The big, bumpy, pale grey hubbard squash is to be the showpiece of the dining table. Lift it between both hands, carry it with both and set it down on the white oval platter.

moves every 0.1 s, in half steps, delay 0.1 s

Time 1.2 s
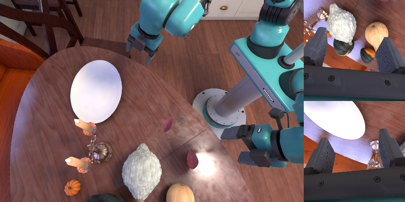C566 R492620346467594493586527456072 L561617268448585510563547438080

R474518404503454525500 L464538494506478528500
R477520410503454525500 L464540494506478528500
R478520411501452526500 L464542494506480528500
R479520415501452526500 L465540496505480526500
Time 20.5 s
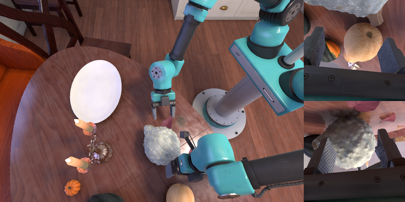C566 R520666307507565424598509516068 L534656251463588470593538496083

R497496499491488533500 L518502510492496526500
R497496499492488532500 L514502507495498522500
R497496499495490533500 L511502506496498520500
R497496499496490535500 L509502505496498520500
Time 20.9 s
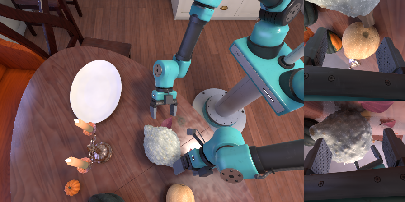C566 R520666307498561421591533523085 L538657253448578465584554495080

R498498501496490535500 L509502505495498518500
R497498499495492533500 L509500505497500517500
R497498499496496535500 L508500503497500517500
R496498500496496535500 L506500504497500517500
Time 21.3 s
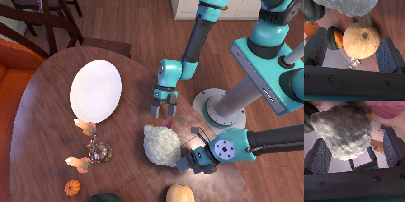C566 R519665307488556418578556527085 L540657254438569463576565494080

R497498499496496535500 L505500506497500519500
R496498500496498535500 L508500507498500521500
R497498499497500537500 L512502508498500525500
R497498499496500535500 L513502509498502529500
